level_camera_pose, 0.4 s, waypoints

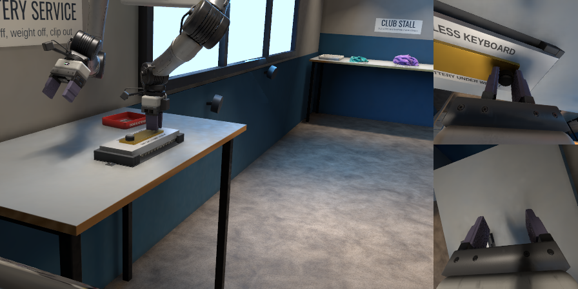R -443 250 1332, -32 76 -56, -87 0 49, 70. L -191 375 1518, 0 100 0, 26 0 97, 26. Base. Camera 442, 1 27 96, 100 -5 0
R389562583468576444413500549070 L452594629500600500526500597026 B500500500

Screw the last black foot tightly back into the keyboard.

L452594630500600500526500597041
